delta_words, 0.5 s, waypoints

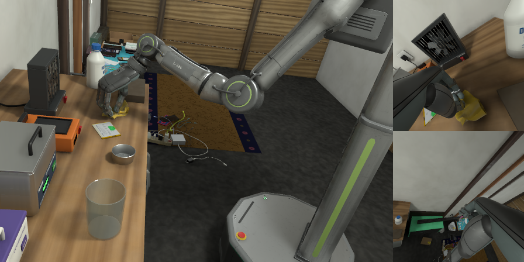R 53 -360 1466, 0 100 0, -87 0 50, 114, tips 18 -13 147, 25 124 148, 5 125 149, -15 125 145, -33 123 122. L -191 547 1019, 3 100 1, 94 -3 35, 3, tips 18 -45 148, 25 -65 149, 5 -66 149, -15 -68 145, -33 -69 130. Camera 1365, 8 50 86, 99 -17 0

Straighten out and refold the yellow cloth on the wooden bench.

R left 1t500500500 L right 3 down 4 away 3 tipright 1 open 37t500518501i501476500m500479500r500485500l500485500
